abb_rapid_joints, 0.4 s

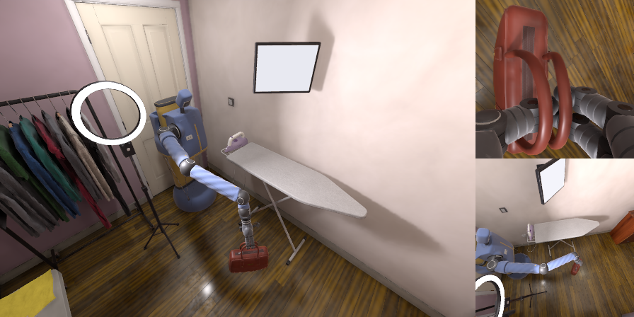R joints 92 23 -113 40 -62 1 156, 1138 -437 647, 33 -20 -92, 64 -67 37, 0, tips 0 -7 175, 15 8 177, -15 4 176. Torso joints 453. Camera 1464 -1001 1839, -49 65 -59, 80 60 0
MoveAbsJ [92.3,23.5,-113.3,39.6,-61.9,0.7,155.7], vmax, fine, tool0;
g_MoveTo 0.0;
Set_thumb [0.0,-7.4,174.9];
Set_index [15.2,8.1,177.2];
Set_middle [-15.2,4.4,175.8];
Set_torso [453.3];

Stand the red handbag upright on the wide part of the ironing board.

MoveAbsJ [92.2,23.5,-113.5,39.7,-61.6,0.9,155.8], vmax, fine, tool0;
Set_thumb [0.0,0.7,171.5];
Set_index [15.2,1.2,174.1];
Set_middle [-15.2,-4.0,171.3];
Set_torso [501.5];
